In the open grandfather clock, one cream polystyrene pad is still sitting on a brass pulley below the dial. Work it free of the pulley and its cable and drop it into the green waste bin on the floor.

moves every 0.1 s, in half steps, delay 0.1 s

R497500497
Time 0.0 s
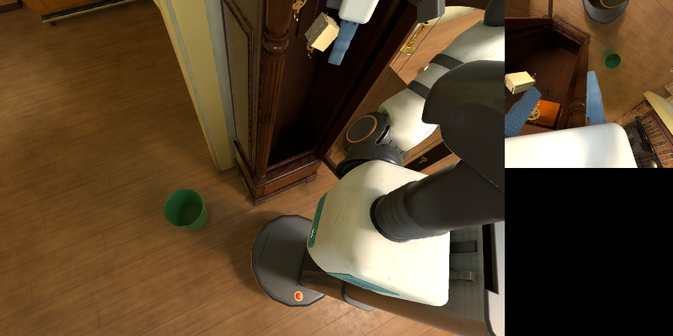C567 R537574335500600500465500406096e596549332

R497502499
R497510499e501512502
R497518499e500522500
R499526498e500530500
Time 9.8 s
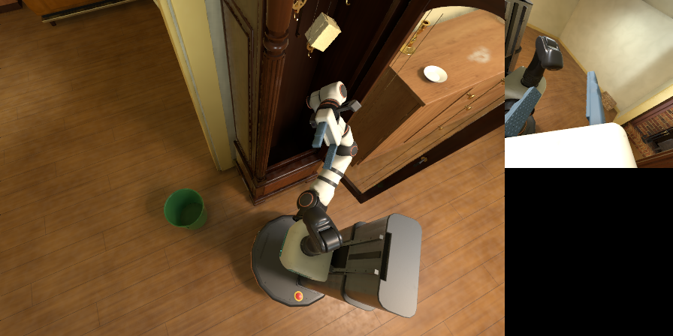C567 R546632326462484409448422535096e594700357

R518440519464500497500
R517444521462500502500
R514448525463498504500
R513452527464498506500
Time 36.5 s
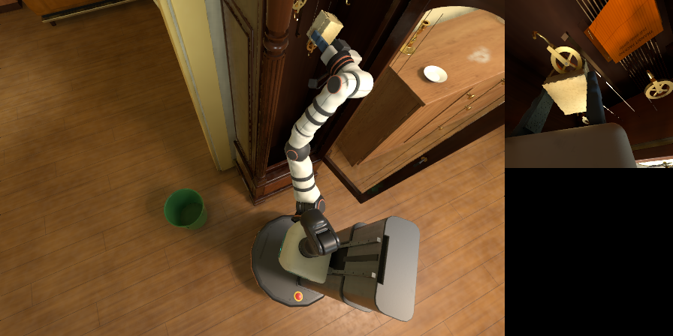C567 R546616410460501592417458464062e540672342

hold
R532506522
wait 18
R531508520
hold
hold
hold
hold
hold
hold
hold
hold
R531508520503510497500
hold
hold
hold
R532506522
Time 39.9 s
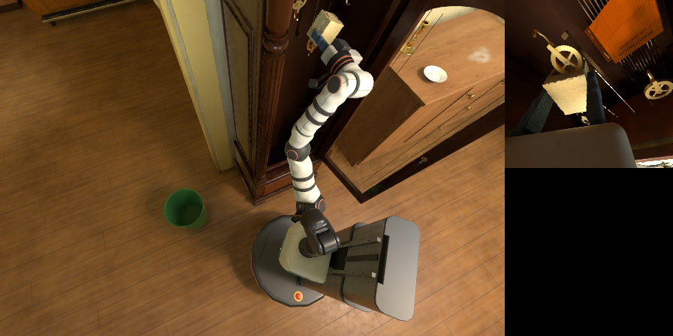C567 R547615410460501592416459464062e540672342

hold
hold
hold
hold
hold
hold
R532506522503510497500
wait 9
R531506520503508497500
hold
hold
R531506520502510495500
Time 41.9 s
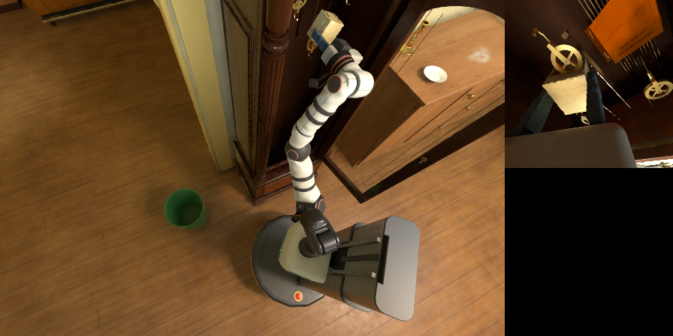C567 R547615411460501592416460464062e541672342

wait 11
R531506520503510497500
hold
hold
R531504520505508496500
hold
hold
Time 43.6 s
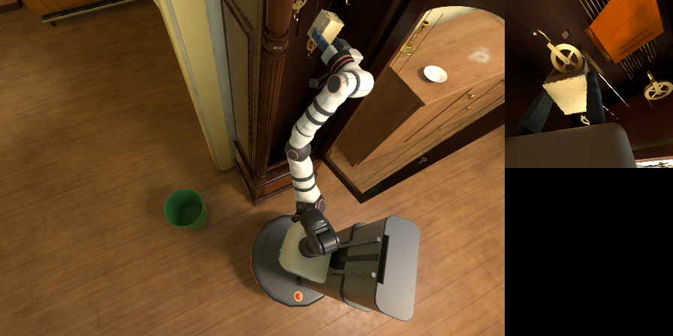C567 R547615411460501592416461464062e541672342

hold
R531504520504510494500
hold
hold
hold
hold
R531504520
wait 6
R531504520
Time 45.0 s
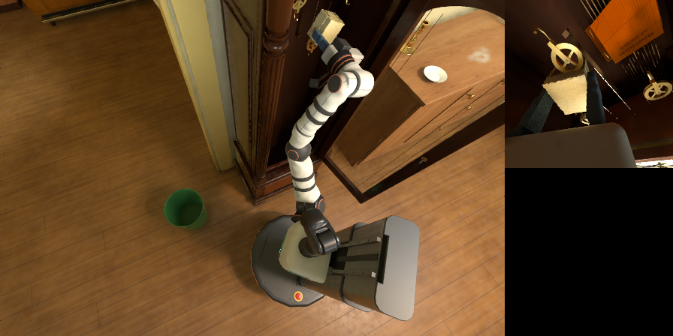C567 R547615411460501592415462464062e541671342

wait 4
R531504520505510496500
hold
hold
R531502520504508494500
hold
hold
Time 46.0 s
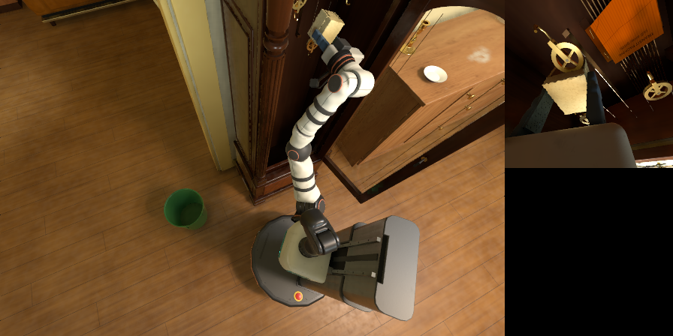C567 R547615411460501592415463463062e541671342

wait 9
R531502520505510496500
hold
hold
hold
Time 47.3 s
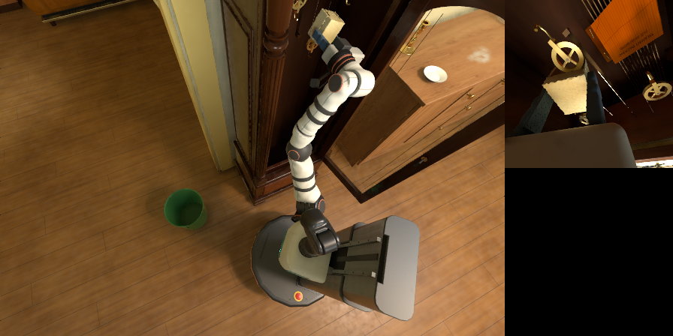C567 R547615411460501592414464463062e541671341

hold
hold
hold
R533502519505510496500
hold
hold
hold
hold
hold
R533502519505510496500
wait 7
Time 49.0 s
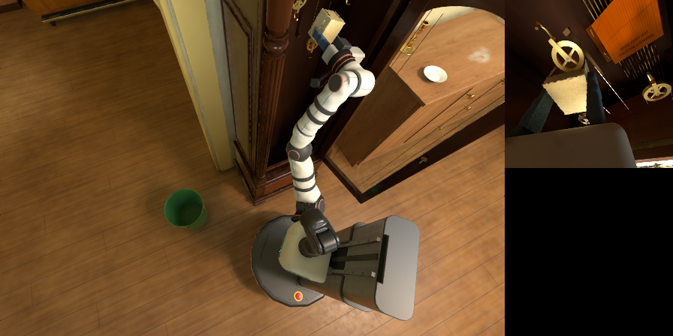C567 R547615411460501592414465463062e542671341

hold
hold
R533502519505508496500
hold
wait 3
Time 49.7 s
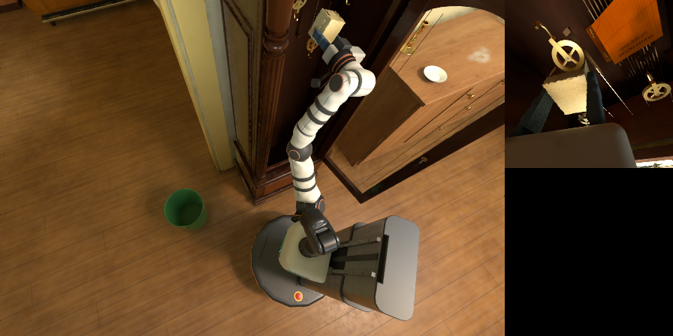C567 R547615411460501592414466463062e542671341

R531500520505510496500
hold
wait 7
R531502518
hold
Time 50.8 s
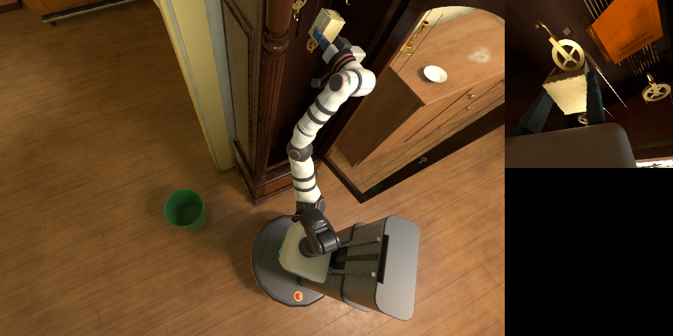C567 R547615411460501592414466463062e542671341

hold
hold
hold
hold
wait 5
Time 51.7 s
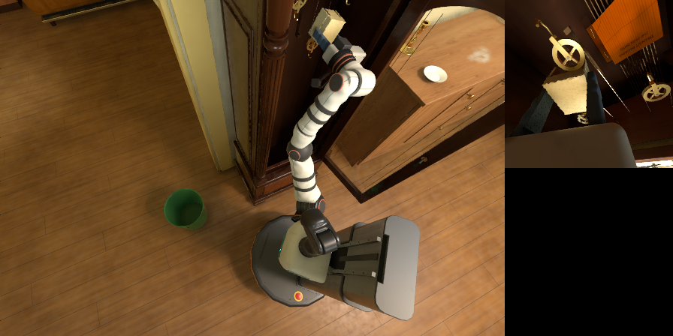C567 R547615411460501592413467463062e542671341

hold
hold
R530502516
hold
hold
hold
hold
R530502516
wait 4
R532502515
hold
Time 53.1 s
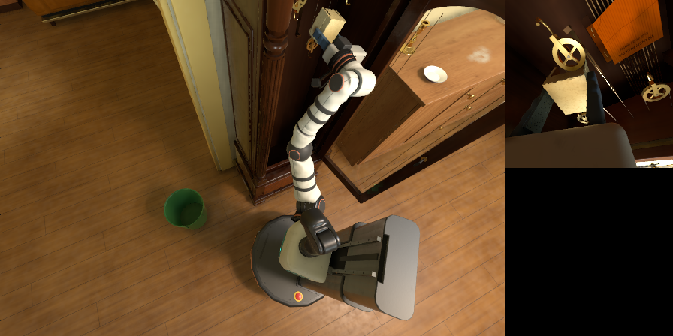C567 R548615411460501592413468462062e542671341

R533502517502510499500
hold
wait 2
R533502517504508499500
hold
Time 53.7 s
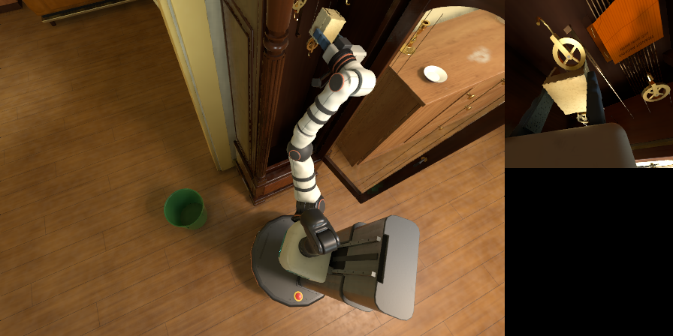C567 R548615411460501592413468462062e542671341

hold
R533502517504510499500
hold
hold
R533500517504510499500
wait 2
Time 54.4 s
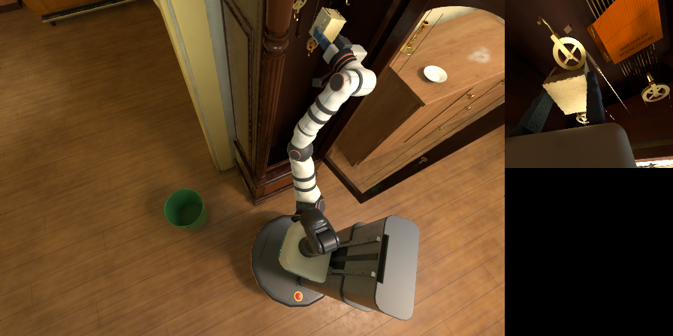C567 R548614411460501592413469462062e542670341

hold
R533502517
hold
hold
hold
